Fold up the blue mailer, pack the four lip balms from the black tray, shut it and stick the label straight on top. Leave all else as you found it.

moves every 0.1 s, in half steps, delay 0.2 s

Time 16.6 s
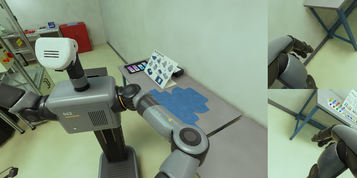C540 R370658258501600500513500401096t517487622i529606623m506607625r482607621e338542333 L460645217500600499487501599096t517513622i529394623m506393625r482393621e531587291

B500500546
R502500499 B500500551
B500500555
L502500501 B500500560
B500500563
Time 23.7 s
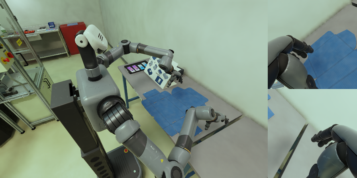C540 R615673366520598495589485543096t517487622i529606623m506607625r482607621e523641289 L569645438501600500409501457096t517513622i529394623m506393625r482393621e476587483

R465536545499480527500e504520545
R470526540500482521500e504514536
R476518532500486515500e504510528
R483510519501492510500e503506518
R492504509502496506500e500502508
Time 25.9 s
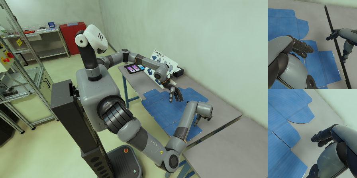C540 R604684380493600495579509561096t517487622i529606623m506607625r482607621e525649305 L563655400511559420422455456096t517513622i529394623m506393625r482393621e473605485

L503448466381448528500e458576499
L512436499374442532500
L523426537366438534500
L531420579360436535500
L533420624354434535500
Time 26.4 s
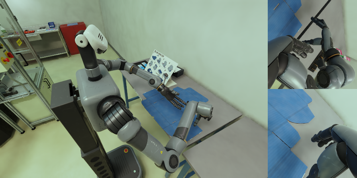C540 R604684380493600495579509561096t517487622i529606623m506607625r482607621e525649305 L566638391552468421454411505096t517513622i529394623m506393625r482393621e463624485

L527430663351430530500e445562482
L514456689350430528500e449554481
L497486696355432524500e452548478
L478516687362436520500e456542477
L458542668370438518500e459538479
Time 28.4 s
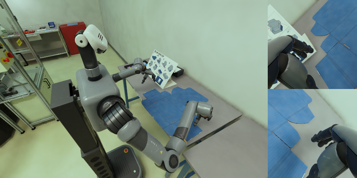C540 R604684380493600495579509561096t517487622i529606623m506607625r482607621e525649305 L522666478493600499407493465096t517513622i529394623m506393625r482393621e422657470

hold
L505504503m500501500r500501500
Rt500503501i500498501m500499500r500498500 L529522515t500497501i500502501r500502500
Rt500511503i500494502m500497501r500496500 L554542528t500489503i500506502m500503501r500504500
Rt500504501i500496501m500496500r500496500 L566552535t500496501i500504501m500504500
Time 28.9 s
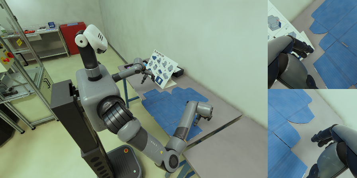C540 R604684380493600495579509561096t517487622i529606623m506607625r482607621e525649305 L522668478492600497407492464096t517513622i529394623m506393625r482394621e421657470

Rt500512503i500493502m500494500r500495500 L569554537t500489503i500507502m500506500r500505500
Rt500499500i500499500m500500499r500498500 L568552535t500501500i500501500m500500499r500502500
Rt500501500m500501500r500498500 L561548533t500499500m500499500r500502500
Rt500509501i500495501m500498500 L537530521t500491501i500504501m500502500
Rt500522502i499489502m500493501 Lt500502499i500500499m500503500
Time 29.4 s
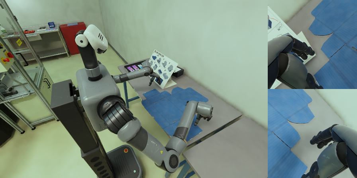C540 R604684380493600495579509561088t517496625i528599626m506603624r483601621e525649305 L540682487491600497407491464088t517504625i528401625m506398624r483399621e434656471

Rt501530501i499484503m500491501 Lt500497500i500502500
Rt500491498i501504499m500499500 Lt500507499i500497499
Rt500478497i501510497m500503499
L502500499
L504500499
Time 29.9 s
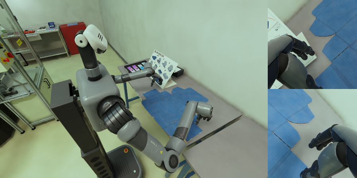C540 R604684380493600495579509561067t517511626i528592627m506597625r483600621e525649305 L543684489492600497407491464087t517504624i528401625m506400624r483400621e437656470

hold
Rt500499500i500501500
L500500500
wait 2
R504544505 L504544505
R505588509 L505586511
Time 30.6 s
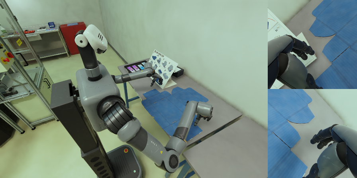C540 R604684380493600495579509561090t517493624i528600625m506600624r483600621e525649305 L543684489492600497407492464090t517506624i528400625m506400624r483400621e438656470

R503594512 L505594511
R505578509 L504580507
R501558504 L501560502
R498542501 L498542499
R498522499 L498522499
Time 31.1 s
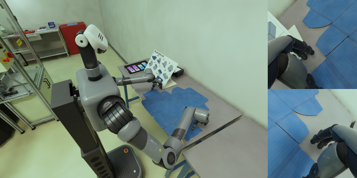C540 R606703382493600495579509560090t517493624i528600625m506600624r483600621e523652309 L545702491492600497407491464090t517506624i528400625m506400624r483400621e438658467

hold
hold
Rm500500501
Lm500501501
R492510502m500501502 L498506492
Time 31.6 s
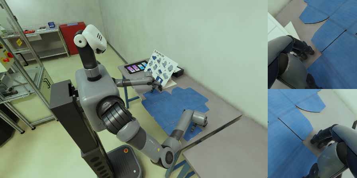C540 R606707382495600496579507561090t517493624i528600625m506600624r483600621e522653310 L545707491493600498407493464090t517506624i528400625m506399624r483400621e437659466

R485508504 L498506486
R479508508 L498506480m500502501
R479508508m500498501 L496506478497500503500
R479508508 L496506480m500503501
R475506507m500496501 L494506479
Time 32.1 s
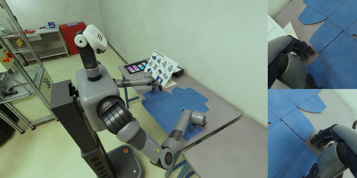C540 R604707383495600496580507560091t517493624i528600625m506603625r483600621e521654310 L544707488493600498407493463090t517506624i528400625m506398624r483400621e437660465

R465506493497500505500 L483506478499504502500
R449506481499502504500m500495500 L471506473497506503500m500504501
R439506476499502504500m500495500 L465506471497508503500m500505501
R439506476499502504500m500495500 L463506471497508503500
R442504479499502504500i500501500 L465506472497508503500i500498499
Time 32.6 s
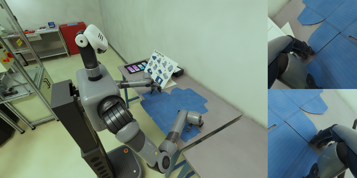C540 R597707381495600495581507558090t517493624i528599625m506602625r483600621e516657305 L541707485493600498407493463090t517506624i528401625m506398625r483400621e432661463

R444504478499502504500 L468506474497508503500m500505500
R443504477i500502500 L466506474497510503500m500505500
R443504477499500504500 L464506475i500497499
R451504483m500499500 L466506476497506503500
R468502488 L472504483
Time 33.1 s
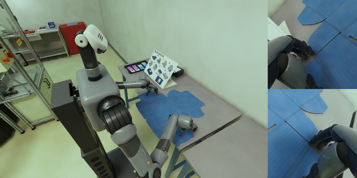C540 R582707374494600495583507555089t517493624i528599625m506599625r483600621e504659295 L531707479493600499406493468089t517506624i528401625m506400625r483400621e422662462

R493498491 L489500499i500498500
R512490490501498502500 L502492516
R517468485m500501500 L498470521m500501500
R507448481i500499500 L488448518i500501501m500498500
R496434478e511478474 L480432512m500497500
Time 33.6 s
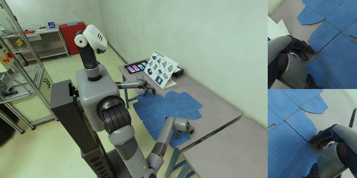C540 R577706370493600495584508554089t517493624i529601625m506598625r483600621e500659291 L526707478492600498405492470089t517506624i529399624m506403625r483400621e417662462

R492432477m500501500 L477432508i500502500m500497500
R496456487 L487458504
Le496492509
L502500501
hold
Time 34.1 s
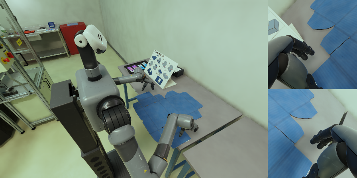C540 R576691365493600496583508555090t517493624i528600625m506600625r483600621e502654285 L522692481492600498405492470089t517506624i528401625m506400625r483400621e415658466

hold
R498498499
L498498499
L496500501
hold
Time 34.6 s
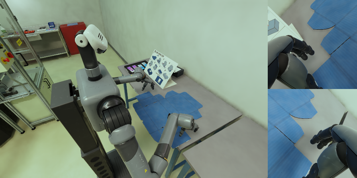C540 R577691365493600495583508555090t517493624i528600625m506600625r483600621e502654285 L522692481492600498405491470089t517506624i528400625m506400625r483400621e415658467

L500500500
hold
hold
R513490496511502509500t500502500i500499500m500499500r500498500 L506502461499498498500t500496500i500504500m500504500r500505500
R526480495522506519500t500509502i500495501m500497500r500497500 L513504421501496496500i499506500
R529478494525508522500t500502500i500499500m500499500 L515504406503494495500m500505500r500505500
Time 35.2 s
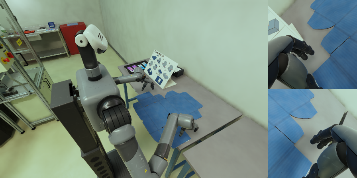C540 R577691365493600495583508555090t517493624i528600625m506600625r483600621e502654285 L522692482492600498405491470089t517506624i528400625m506400625r483400621e414658467

R529478494527506521500t500511502i500494501m500496500r500497500 L515504406501494498500t500495499i500505500m500506500r500505500
R528476496527506521500t500497499i500501499m500498500 L516506408501496498500t500491500i499505500r500505500
R526476497526506520500t500499500i500501500m500499500r500498500 L515506413501496496500t500489500i499505500m500506500r500505500
R522478496524506520500t500511500i500494500m500496500 L511508420501494496500t500496500i499505500m500505500r500505500
R517482495522506519500t500500499i500497500m500498500r500498500 L506512427t500497500i499505500m500505500r500505500
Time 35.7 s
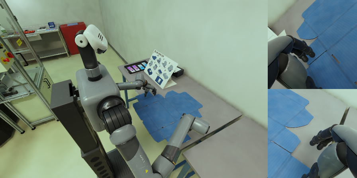C540 R583685364474595519584512552077t517502625i528594626m506596625r483596621e505653287 L525693458495600499406495466073t517498624i528409625m506408625r483408621e417664458

R515484494521508515500m500498500 L504514434499496498500t500497500i499505500m500505500r500505500
R512488492519508515500t500497499i500501500m500497500r500498500 L504516441i500505500m500505500r500505500
R510488493519506515500t500512501i500493501m500494500 L503518443502498499500t500497500i500504500m500505500r500505500
R511486495519506515500t500499500i500501500m500499500r500498500 L502516441502496499500t500497500i500504500m500505500r500505500
R509486495519506515500t500505500i500498500m500499500r500499500 L502516441499496498500t499497500
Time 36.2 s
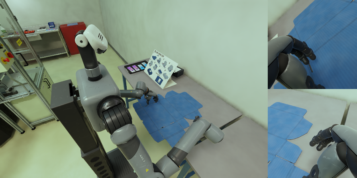C540 R588680363461583540585516550076t517501624i528593625m506593625r483594621e508653289 L527696438498600499408498462058t517490624i527417625m506416625r484415621e420668448

R509486495519506515500t500494499i500504499m500502500r500498500 L503516443499496498500t500497500i500502500m500501500r500503500
R511488495519506515500t500498500m500499500r500499500 L503516443t501485498i499509499m500505499r500502500e509506479
R511488495517508516500t500506500i500497500m500497500r500499500 L501518446501498498500t500497500i500502500m500502500r500502500e509506481
R513488501517510516500t500497500i500501500m500499500 L501524460t500495500i500504500m500504500
R513488511518512518500t500506500i500496500m500498500 L501528473499498498500t499505500i500497500m500499500
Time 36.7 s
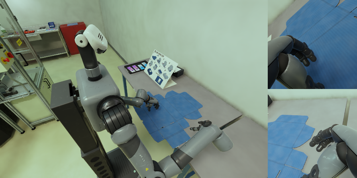C540 R590675363452567557585519549071t517504624i528592625m506591625r483592621e509654291 L528701422499600500409499458046t517484624i526422624m506421625r485421621e422670441

R516490518518516520500t500495499i500500499m500502500 L499532488i500498500
R519490522519518522500t500497499 L499534498m500499500
R525488530518514520500 L498524501506500490500t500501500
R532488539517510516500i500501500 L494518500509500481500
R535488542519508515500 L494518500512500476500
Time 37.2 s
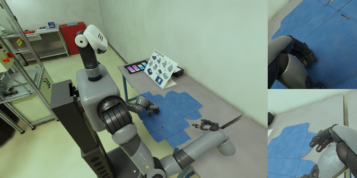C540 R594671366450546573587527542069t517504624i527590625m506590625r483591621e510656296 L528708416501600500410501457045t517484623i526424624m506423624r485422621e422671437

R537488543519508515500 L494520500512500476500i500498501m500499501
R537488543516508514500 L494520500512500476500
R534490540515508515500 L496520501512500476500t501499501i500497501e479494512
R519498530512506513500 L498522501514500477500e485494515
R504506522509506508500i500499500r500499500 L499522502514500477500
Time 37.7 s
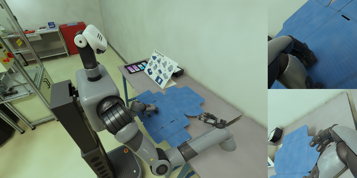C540 R603666377451525583585533541072t517502624i528591625m506591625r483591621e518655306 L527708415524596511413526458045t516485623i526424625m506423624r485422621e413670439

R496510516508506506500t500501500 L501524502512500476500i500496500m500498500
R494512516508504506500t501500500 L503524503512500476500
R497512518508504506500t500501500m500499500 L503524503512500478500
R499514517507504509500 L505522505513500480500
R501510510 L508520506507500488500m500499501
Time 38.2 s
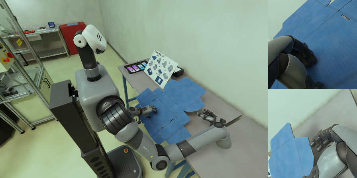C540 R604666383453513588584536540071t517503624i528590625m506591625r483591621e518657310 L526709415547585522423552463044t517483624i526423625m506422624r485422621e410668442

hold
hold
Lm500500501
R505504505 Lt501502500
hold
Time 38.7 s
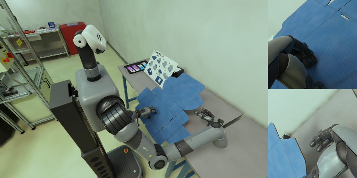C540 R603667386454508589584537540070t517503624i528590625m506590625r483591621e516658311 L526710415556578526429562466044t517483624i526422624m506422624r485422621e410668444

R496504522 Li500497501
R480504555
R469504582 Lt501502500m500500501
R466504591
R469498567 L512516507499500504500t501503500
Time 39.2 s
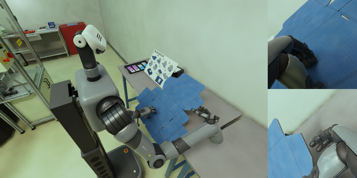C540 R599667394454508589584537540070t517503624i528590625m506590625r483591621e515660313 L526710415556578526429562466044t517483624i526423625m506422625r485422621e410668444

R476484524502500499500 L512514507496500509500
R485484498501500498500 L512512507494500516500
R496496495501500498500 L513512509492498523500
R502504499501500498500 L513512509489498526500
R504508501503500497500 L513512509487500527500
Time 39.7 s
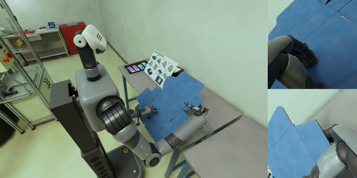C540 R591664404455508589584536540070t517503624i528590625m506590625r483591621e509663316 L526709415551583524425556465045t517484623i526423625m506422625r485422621e409668443

R502512501503500495500 L513512509487500529500
R500514500 L512512507488500530500t499499500
R498516499501500496500 L510514507486500531500
R497518497503500495500i500498501 L510516507486500531500e529508494
R495520495503500495500i500497501 L510516507486500533500t500499500i501494500e534508495
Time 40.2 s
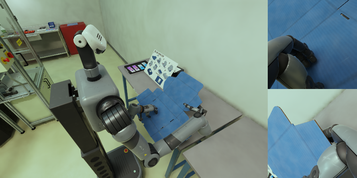C540 R590666403455508589586532540071t517503624i528592624m506590625r483591621e508664316 L527708415531594514415534460045t517485623i526424625m506423625r485422621e410669438

R491522496503500495500i500496501 L508516506486500533500e535506492
R486520494504500493500i500496500 L508516506488500530500
R481516491504500491500i500495500 L505516505489500528500i501493501m500498501
R467504485506500486500 L503516503491500521500m500497501
R445490474510500478500
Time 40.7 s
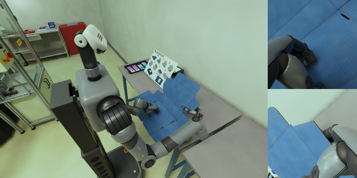C540 R587671402456508589588525541071t517503624i528591625m506590625r483591621e503666315 L528708416508600503410508457044t517484623i526424624m506424624r485422621e418671436

R430484466512500476500 L498516501498500507500i501492501
R425486463512500476500
R428494464514498475500 Lm500497501
R428502464513498473500e425500471
R428512464513498473500e428494464 L501516502
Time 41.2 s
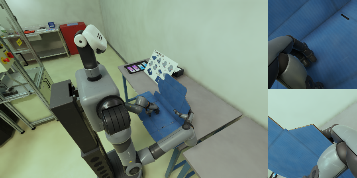C540 R570669394458509590591502542070t517503624i527589625m506590625r483591621e485670310 L528708416502600501410503457045t517484623i526423624m506422624r485422621e421671435

R428522464514498475500r500499500e431494476
R430530466512498476500i500501500e439490476 Li501493501
R433538469512498478500i500502500r500497500e446488480
R452534476510498483500e463488486 Lm500499501
R480518489r500496500
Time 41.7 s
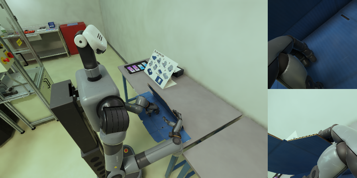C540 R549674384460509591588475541069t517503624i527588625m506590625r483592621e465669302 L528708416502600501410502457045t517484623i526422625m506422624r485422621e421672435

Ri500501500 Lm500499502
Rr500496500
R502502501
R517492508496500507500r500496501 Li500498500
R546474522492500517500 Lt500496500i500501500m500501500
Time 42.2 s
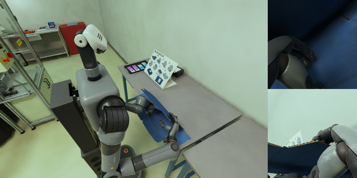C540 R545677382460508591586469541070t517503624i527590625m506590625r483591621e460667301 L528708416502600501410502457048t517485623i527418625m506423625r485422621e421671435

R569466532488500524500 Lt501490499i500506499m500502499
R579470538487500527500r500499500 Lt501483498i499510499m500505499
R580478540487502527500 Lt501480497i499512499m500505499
R579486538487502527500r500501500 Lt501487498m500503499
R579496538488502524500 Lt501498500m500499500
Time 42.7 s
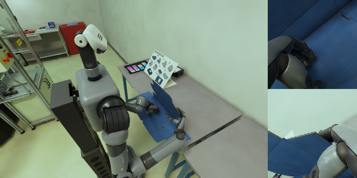C540 R559670389457508590589488543070t517503624i527590625m506590625r484588621e474667298 L529708416502600500410502457038t517477623i527420625m506426624r485422621e421671435

R582506539489502520500r500501500 Lt499514502i500502500m500497501r500502500
R579518538492502515500r500502500 Lt499516502i500499500m500495501r500501500
R575530537493502512500 L494514502t499516502
R565536531494502510500 Lt499515501r500499500
R555538526496500507500 Lt499515501m500497500
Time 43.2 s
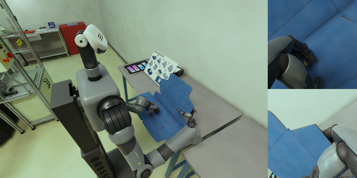C540 R581671399456508589590510543070t517503624i527590625m506590625r484590621e497665303 L529708416502600500410502457034t517475622i526423625m506425624r485423621e421671435

R545536520495500505500 L494514502499500504500t499513501m500497501
R539532512495502505500 Lt499511501
R527524507 L500506508501504504500t499514500i500495501m500492501r500495500
L508490521501508504500t499513500i501494501m500491501
L514482535501514502500t500508499i501492500m500490500r500495500
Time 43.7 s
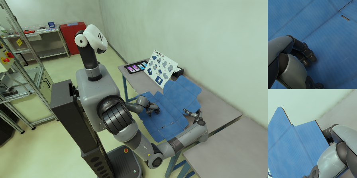C540 R594680404456508589589517543070t517503624i527590625m506590625r484590622e511662314 L529708416501600500409501457048t517487624i526422624m506423624r485422621e421671435

L519486545500522500500t501497500i500496500m500497500r500497500
L519498551500528500500r500497500
R500502500 L519500553499528498500t500495501m500502500
R500502500 L514510542498520499500t500497500
L505528519500510500500
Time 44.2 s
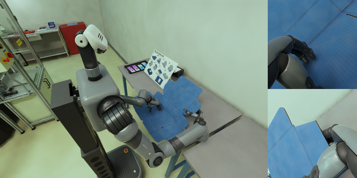C540 R595681404456509589589517542070t517503624i527590625m506590625r484590622e512661315 L533706427500600501403500476063t517494623i527414625m506414625r484416621e423670444

L501532502
Li500500499
Li500499499
R504502501
hold
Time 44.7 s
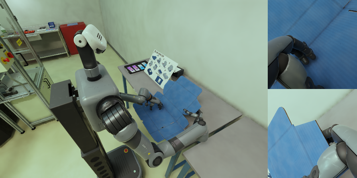C540 R594681404456509589589517542070t517503624i527590625m506590625r484590622e512661315 L535708431501600501402501482060t516491623i527415625m506415624r484415621e424668449

R499500498 Lm500499501
R475492486 Li500499501m500498501
R448480471501500498500 Lt501499501
R433476463501500496500 Lt501499501
R436480464501500496500
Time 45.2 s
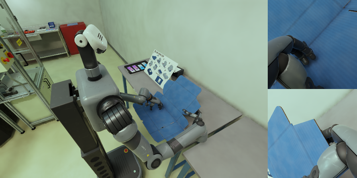C540 R591679402456509589589517542070t517503624i527590625m506590625r484590621e510662313 L535708431501600500402501482060t516492623i527416625m506416624r484415621e424668449

R452514470491498492500 Lm500498501
R470552475478494488500
R481566478470492488500
R487564477468494490500
R492560477468494490500 Lt502500500
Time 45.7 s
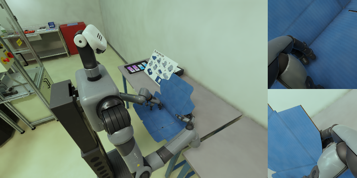C540 R576684393455522587590514542070t517503624i527590625m506590625r484590621e496665300 L535708431501600500402501482059t516491624i527415625m506415625r484415621e424668449

R494556479468494490500 Li500499499
R498534486479496493500
Ri500498500 Lm500497500
Ri500498500 Lm500497501
R501502502i500497500
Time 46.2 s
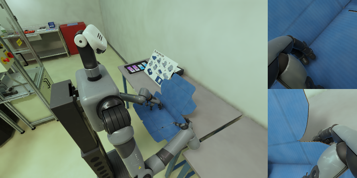C540 R574697387455546576589517542071t517503624i528591625m506590625r484590621e496662295 L535708431501600501402501483060t516492624i527415624m506416624r484415621e424668449

L496522499m500497501
hold
R502502501 Lt503500500m500496501
R502504501
Ri500497500
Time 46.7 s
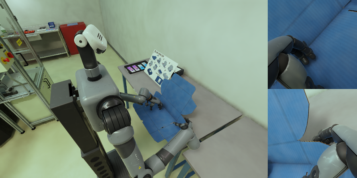C540 R574697388455546576589517542070t517503624i528591625m506590625r484590621e496662295 L535708431501600501402501483060t516492624i527415624m506416624r484415621e424668449

R502502501
Lt503500501m500496502
hold
R499502490495500495500e499494484
R493502462486498487500
R479502450483498484500 L496522499499498502500m500495501
R459500466486504481500i500498501
